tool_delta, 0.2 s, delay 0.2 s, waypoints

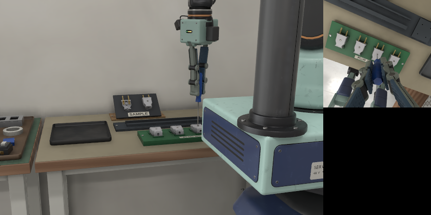R 101 188 965, 1 100 1, 62 -2 78, 16. Base. Camera 1179, 0 25 97, 100 -1 0

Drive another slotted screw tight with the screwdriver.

R498497501500501440484 B500500500
